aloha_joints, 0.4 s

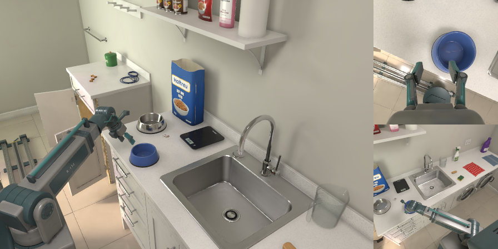R joints -36 100 3 44 -9 -74 9, 552 326 1024, 44 14 -89, 45 -89 8, 59. Torso joints 651. Camera 99 -896 1887, 48 71 -52, 83 -56 0
[-0.632, 1.739, 0.003, 0.044, -0.154, -1.289, 0.158, 0.62, 0.651]

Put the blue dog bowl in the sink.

[-0.607, 1.611, 0.013, 0.054, -0.150, -1.159, 0.152, 0.62, 0.651]
